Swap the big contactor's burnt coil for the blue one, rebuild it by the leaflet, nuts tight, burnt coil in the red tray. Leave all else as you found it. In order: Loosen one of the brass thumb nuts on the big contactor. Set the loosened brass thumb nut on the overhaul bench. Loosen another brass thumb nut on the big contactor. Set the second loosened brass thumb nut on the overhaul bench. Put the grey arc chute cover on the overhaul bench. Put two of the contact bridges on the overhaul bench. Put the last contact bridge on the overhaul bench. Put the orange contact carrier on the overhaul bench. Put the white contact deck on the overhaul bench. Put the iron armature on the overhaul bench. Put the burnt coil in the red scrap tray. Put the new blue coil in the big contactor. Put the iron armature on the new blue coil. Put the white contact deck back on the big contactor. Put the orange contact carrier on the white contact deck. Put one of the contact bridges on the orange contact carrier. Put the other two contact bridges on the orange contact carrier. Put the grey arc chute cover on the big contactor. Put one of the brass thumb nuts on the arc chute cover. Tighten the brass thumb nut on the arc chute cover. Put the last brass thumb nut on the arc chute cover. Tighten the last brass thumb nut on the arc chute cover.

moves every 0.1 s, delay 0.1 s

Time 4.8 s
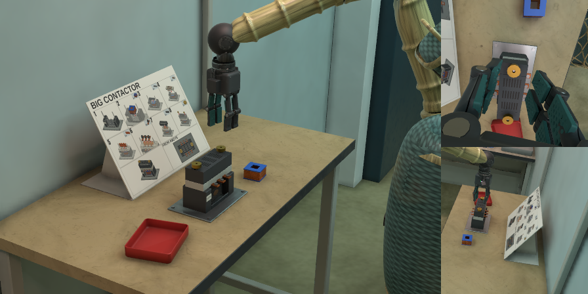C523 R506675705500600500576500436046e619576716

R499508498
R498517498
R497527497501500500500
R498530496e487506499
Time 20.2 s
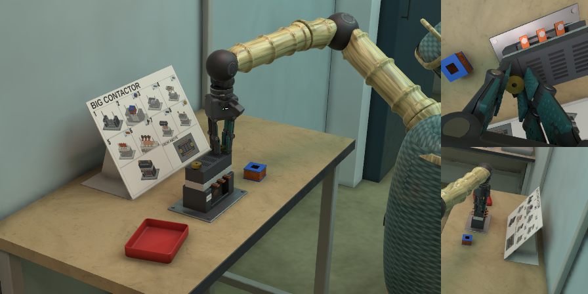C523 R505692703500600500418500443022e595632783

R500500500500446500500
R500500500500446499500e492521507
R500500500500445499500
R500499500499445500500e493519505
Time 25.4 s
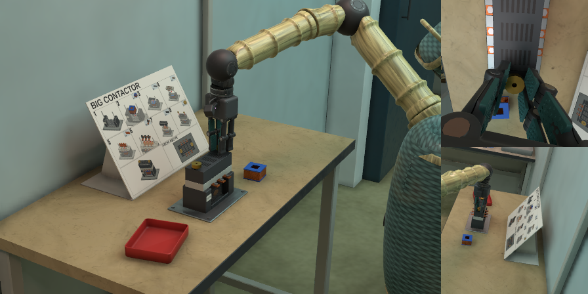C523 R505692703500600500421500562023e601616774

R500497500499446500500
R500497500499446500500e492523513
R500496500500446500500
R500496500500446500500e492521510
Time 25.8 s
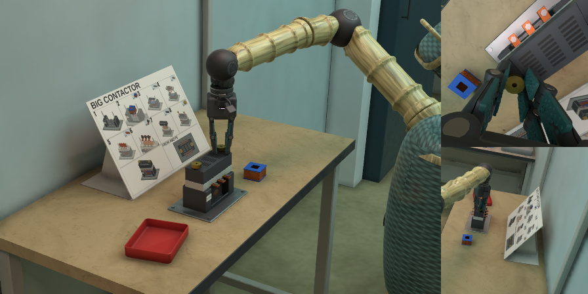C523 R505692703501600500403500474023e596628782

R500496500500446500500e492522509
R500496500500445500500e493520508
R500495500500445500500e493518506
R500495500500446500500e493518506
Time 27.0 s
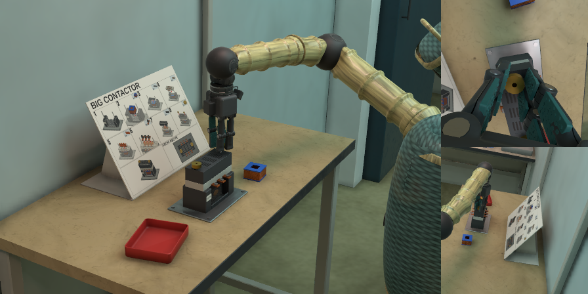C523 R505690703500600500555500417023e589647788

hold
R500493500500501500500
R500487501500504500500
R501487506500515500500
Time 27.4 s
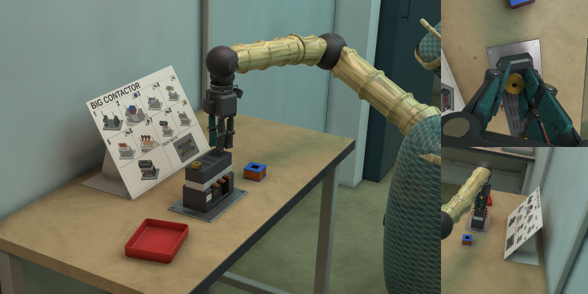C523 R505689703500600500555500416023e589647788

R502491513500527500500e510492504
R502498519500540500500e514492507
R502506523500549500500e517492509
R502512524500553500500e518492510
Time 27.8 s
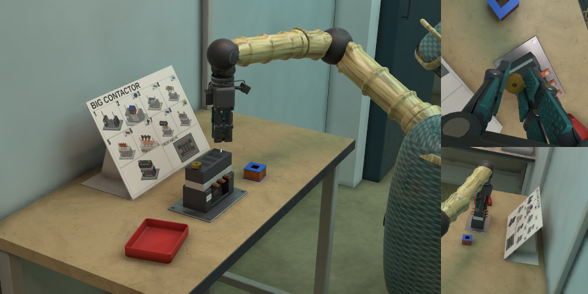C523 R506687710501600500501500400023e595642790

R503514525500554500500e518493510
R503517525500554500500e517494509
R503519525501554500500e517495509
R503520524501554500500e516495508
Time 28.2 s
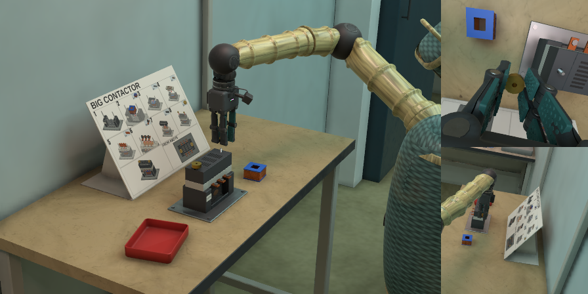C523 R507693720501600500435500424023e601640793

R503522524500554500500e515496508
R503523524500554500500e514497507
R503524524501554500500e513497506
R503526524501554500500e512498506
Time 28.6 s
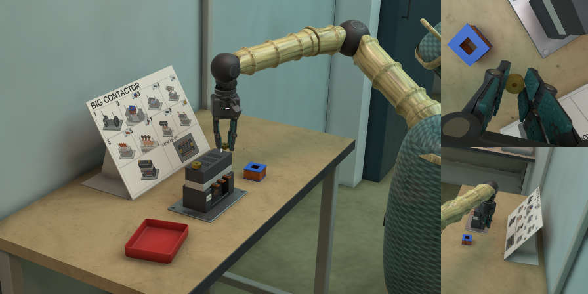C523 R508704731501600499400501495023e608638797

R502526524500553500500e512498506
R502527521500547500500e509500505
R502527517500539500500e506502504
R501524510501524500500e502504503
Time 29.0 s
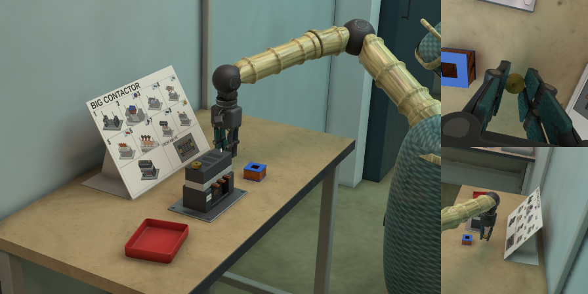C523 R509717741500600499427501568023e613638800

R501520504501510500500
R500517501
R500513500
R500507499
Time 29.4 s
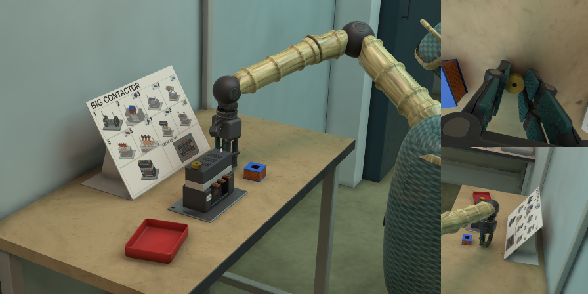C523 R509725743501600500433500574023e612640800

R500502499
hold
hold
R500502500499500500515
hold
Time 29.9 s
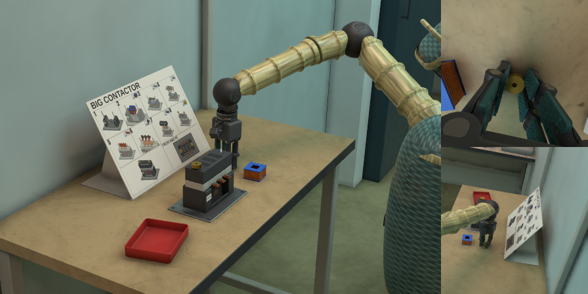C523 R509725743500600500433500574023e612640800

R500501500500500500500
hold
R500497499
R500491499
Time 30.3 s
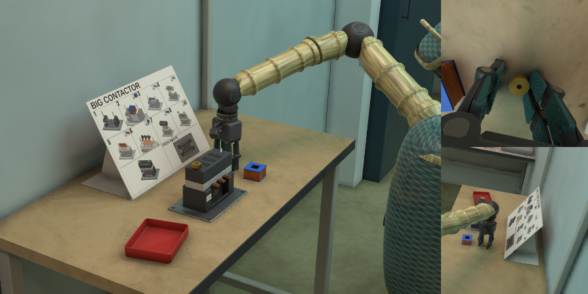C523 R509725743500600500433500575038e612641800

R498479498500502500500e502493498
R496467496500506500500e501487494
R491460490500515500500e496480486
R483457481500526500500e489474477
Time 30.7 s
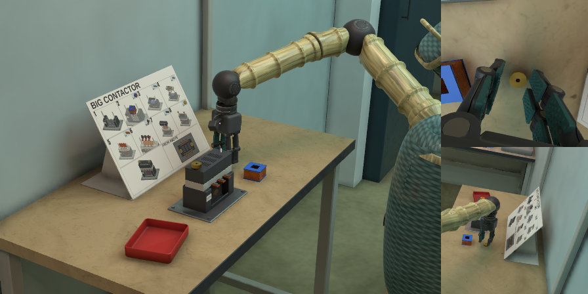C523 R508715742500600499439501579038e612635797

R478460474500536500500e482470469
R475465469501544500500e478468463
R475470465501549500500e477468459
R477474462500552500500e479469457
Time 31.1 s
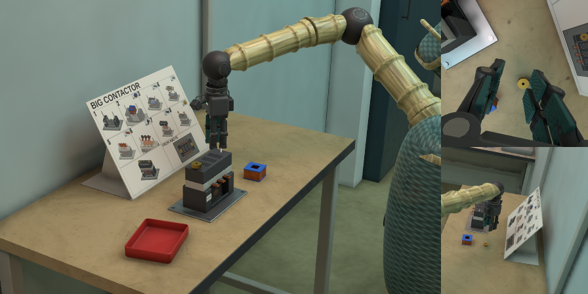C523 R500700732500600500482500598038e606625787

R479478460500553500500e482469455
R483481460500553500500e484470453
R486484459500554500500e488471452
R489486458500554501500e490472451
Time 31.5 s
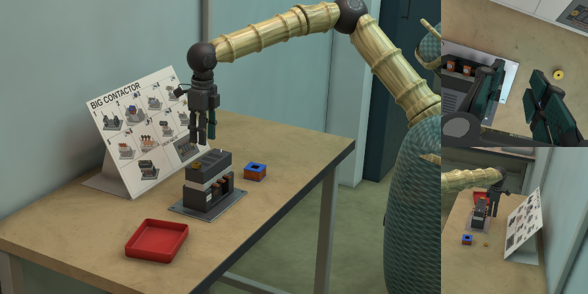C523 R490689713501600500565500576038e596608761

R492488457500553501500e493473450
R495490456500553501500e496473448
R499493455500553500500e498474446
R502495455500552500500e501476444
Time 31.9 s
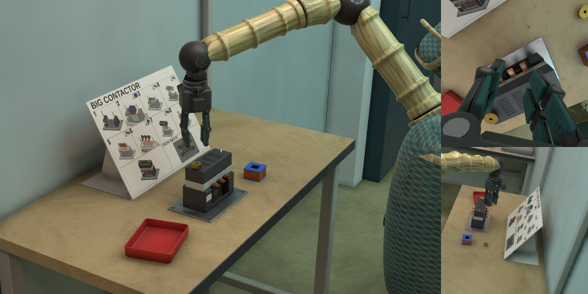C523 R487685697500600500599500516038e594600745

R504499459500547500500e503480448
R505502465500540500500e503484455
R504508475500529500500e502490468
R503515486500516500500e499497483
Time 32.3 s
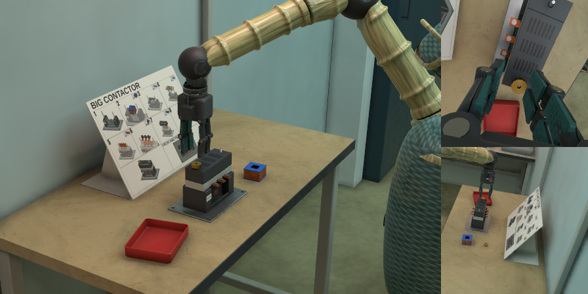C523 R489684679500600500585500448038e595591722

R501518495500506500500e496502494
R500516499
R500512499
hold
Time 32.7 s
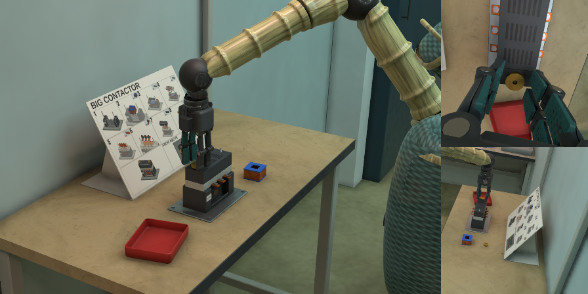C523 R489692675500600501577500436038e593591717

hold
hold
R500500500500500501473
R500500500
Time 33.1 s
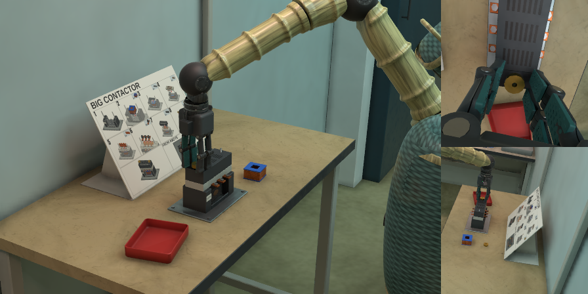C523 R489692675500600501577500436038e593591717

hold
hold
hold
hold
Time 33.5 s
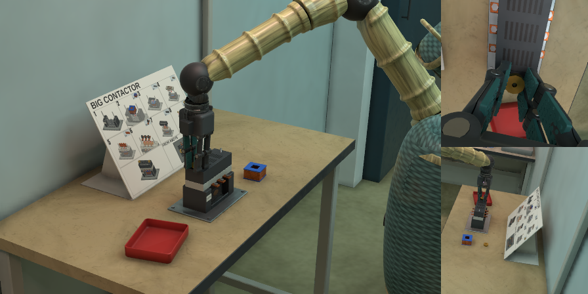C523 R489693675500600501577501436022e594591717

R500499500500488499500
R500499500499464499500e493512528
R500499500499448499500e489519540
R500499500499442499500
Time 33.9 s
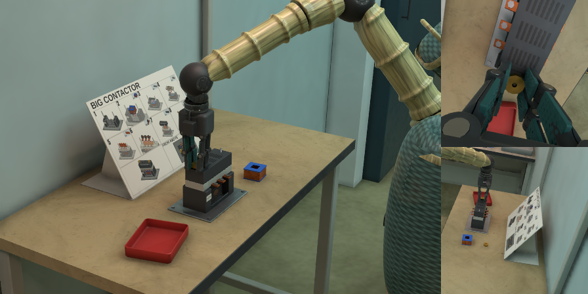C523 R489693675500600501597500477021e591595726

R500499500499442499500e488524539
R500499500498442499500
R500499500498442499500e487527534
R501499500499442499500
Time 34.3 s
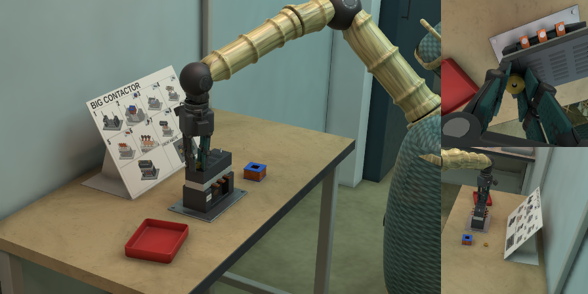C523 R489693675500600500580500559021e586605741

R501499500499442499500e487527527
R501499500499442499500e487529525
R501499500499442499500
R501499500500443499500e489525518
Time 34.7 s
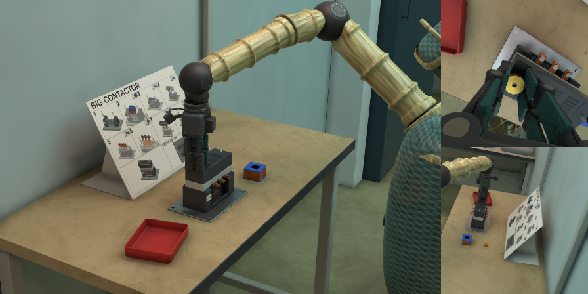C523 R489693675501600500517500598021e582613749

R501499500500444499500
R501499500499445499500e490524515
R501499500499445500500e490525515
R501499501499444500500
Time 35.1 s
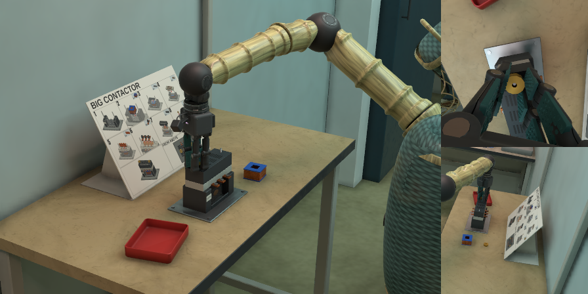C523 R489693675501600501438500579021e578623756

R501499501499445499500e492523511
R501498501500446499500e491523509
R501498501500446499500
R501498501500447499500e493519507
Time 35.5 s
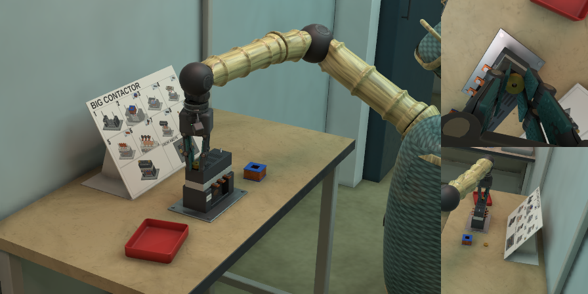C523 R489693675500600501400500498021e573635761

R501498501500447499500
R501498501500447499500e493519506
R501498501500447499500
R501498501500448499500e494518505
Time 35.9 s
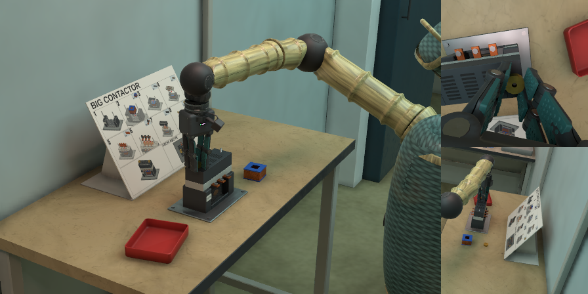C523 R489693675500600501424500435021e571641763

R501498501500448499500
R501498501500447499500e495516503
R501498501500447500500
R501498501500447500500e495516503
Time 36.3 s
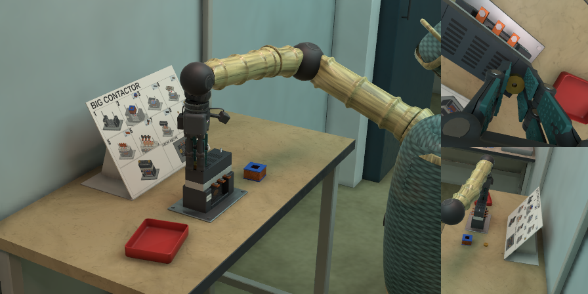C523 R489693675499600500503500400021e568650765

R501498501500447500500
R501498501500451500500e496514502
R501498501500469500500
hold
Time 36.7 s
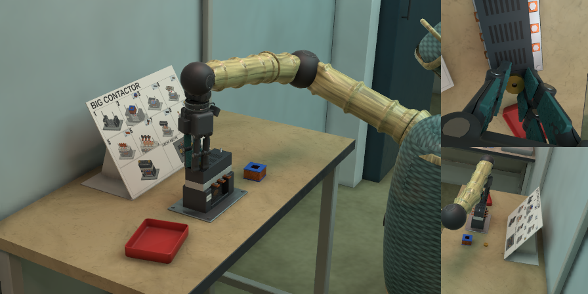C523 R490693675499600500564500423021e566656766

hold
hold
R501498501500500499515
hold
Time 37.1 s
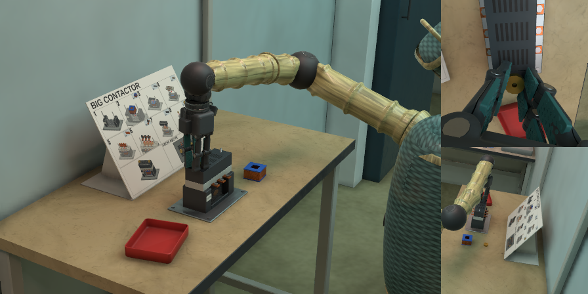C523 R490693675499600500565500424022e566656766

hold
hold
R500500498500512500500
R500500499500533500500e503491499
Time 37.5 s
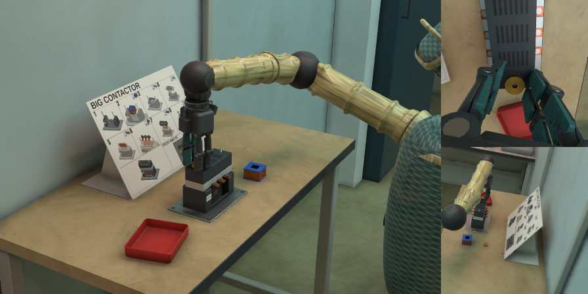C523 R490692675500600500560500420036e566655766

R500499500500547500500e504488499
R500500500500551500500e505487499
R500500500500552500500e505485498
R501500499501552500500e505485497
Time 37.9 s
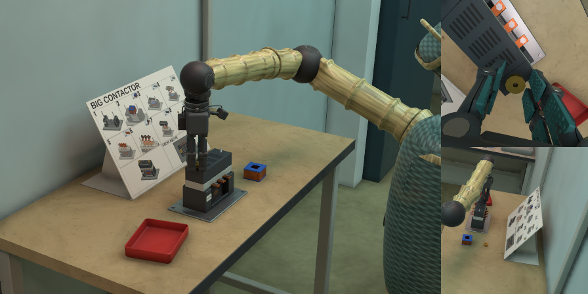C523 R490692675500600500490500400036e568649765

R501499499501552500500
R500499500500552500500e506484497
R500499500500552500500e505486497
R500500500500552500500
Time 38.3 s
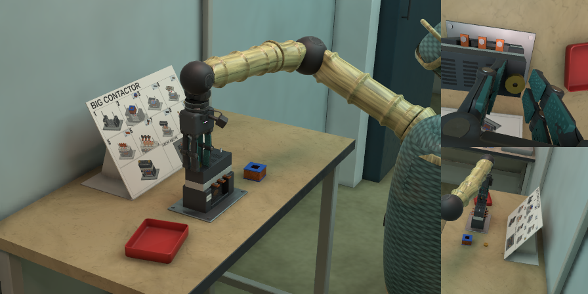C523 R490692675500600500430500429036e570644764

R500500499500553500500e507482495
R501499500500554501500e507483496
R500500501500554500500
R500499500500554500500e507480492
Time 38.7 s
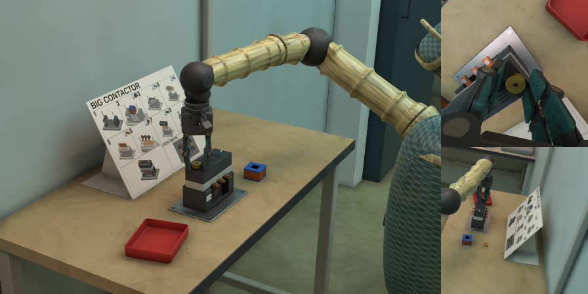C523 R490692675501600500401501511036e574634761

R500499499501554500500
R500500500500554500500e508480491
R500499500500554500500e508481491
R500499500500554500500
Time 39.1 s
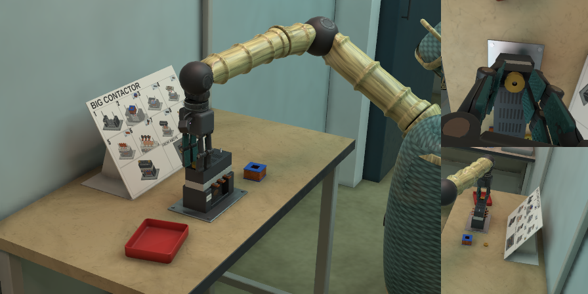C523 R490692675501600500432500574036e576627758

R500499499500555500500e509478487
R501499499500556500500
R500500500500557500500e510477484
R500499500500557500500
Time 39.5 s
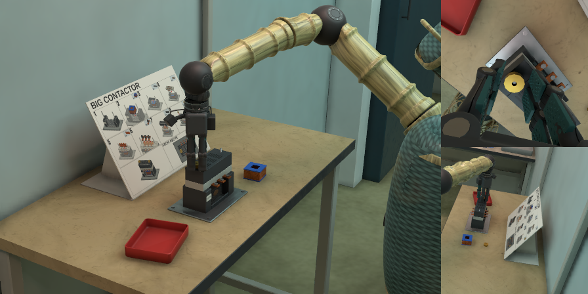C523 R490692675501600500509500600037e580617752

R500499500500548500500e509480484
R500499500501526500500
R500500500500508500475
hold
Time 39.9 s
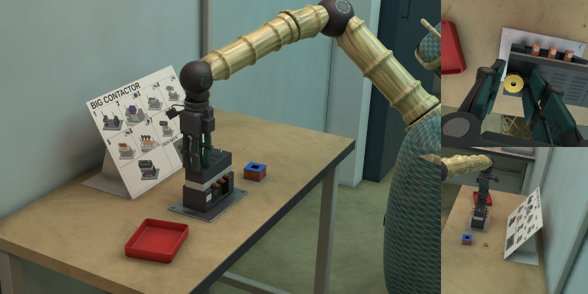C523 R490692675501600499560500580037e584609746

R501500500500499500500
hold
R501500501
hold
R501500501500491500500
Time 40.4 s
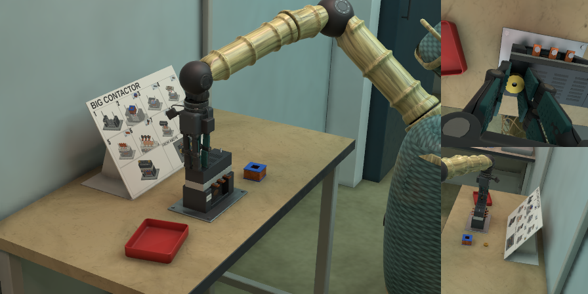C523 R489692675500600499560500580022e584609746

R501500501500469500500e494514513
R501500501500451500500e490523519
R501500501500443500500
R501500501500442500500e489526518
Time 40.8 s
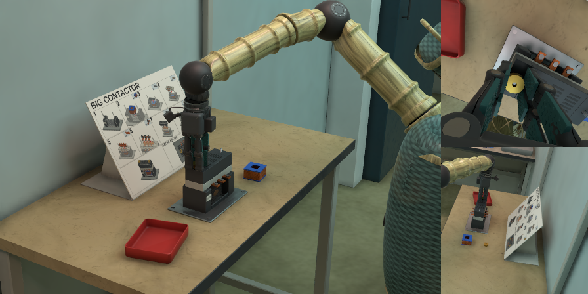C523 R489692675501600500514500599022e581617752

R501500501500443500500
R501500501500444500500e490525515
R501500501500445500500
R501500501500445499500e491523512
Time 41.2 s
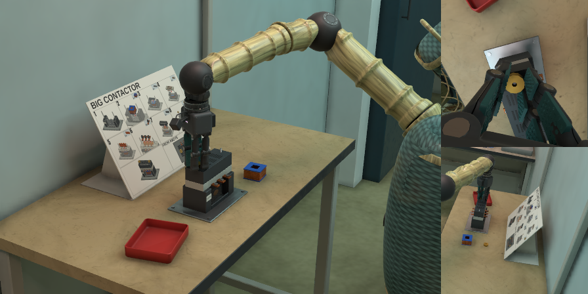C523 R489692675500600500444500583022e577625757

R501500501500445499500e491524511
R501500501500444499500
R501500501500445499500e492522509
R501500501500445499500
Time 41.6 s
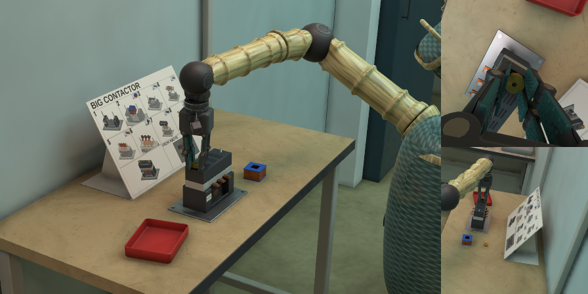C523 R489692675500600501400500505022e573636761

R501500501500445499500e493521508
R501500501500446499500
R501500501500447499500e494520506
R501500501500447499500
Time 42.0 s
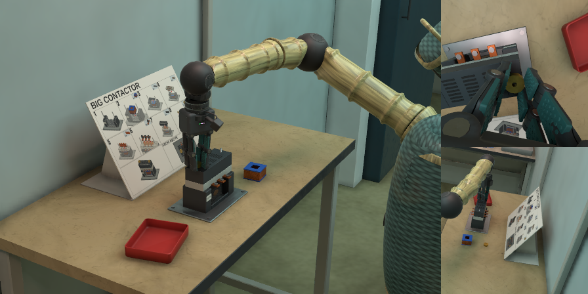C523 R489692675499600501420500439022e571641763

R501500501500447499500e494519504
R501500501500447500500
R501500501500447500500e494518503
R501500501500447499500
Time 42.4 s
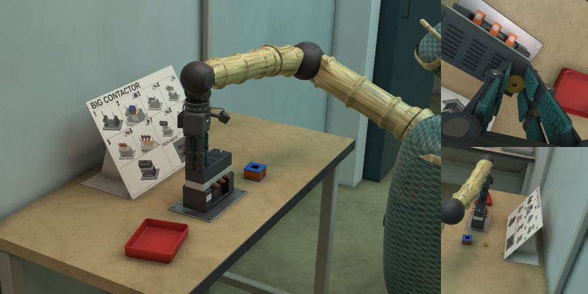C523 R489692675499600500496500400022e568651765

R501500501500447499500e495515502
R501500501500452500500e495515502
R501500501500471500500
hold
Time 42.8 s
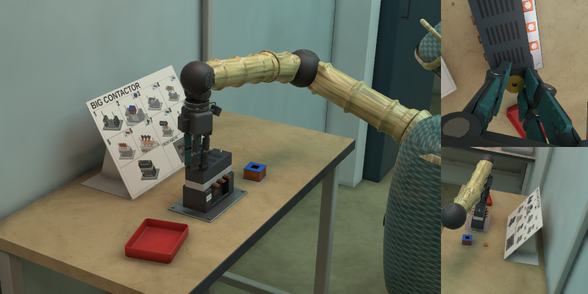C523 R490692675499600500562500421022e566656766

R501500501500498500500
hold
hold
R501500501500500500515
